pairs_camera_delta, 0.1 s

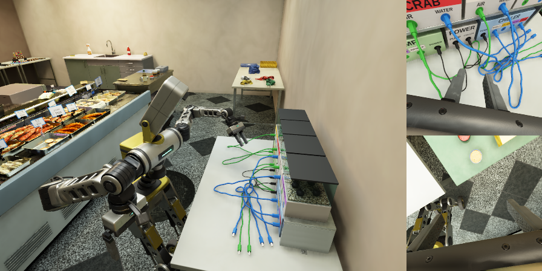R -202 290 657, 2 89 45, -50 40 -77, 110. L 243 46 1397, 48 87 -13, -73 32 -60, 32. Base. Camera 911, -2 -89 -45

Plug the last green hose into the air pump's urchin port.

R: position x=+0 y=+0 z=+0 | L: position x=-28 y=+28 z=-40 rotation rx=+0.0 ry=+5.2 rz=+3.0 | base forward=+0 left=+0 turn_left=+0.0
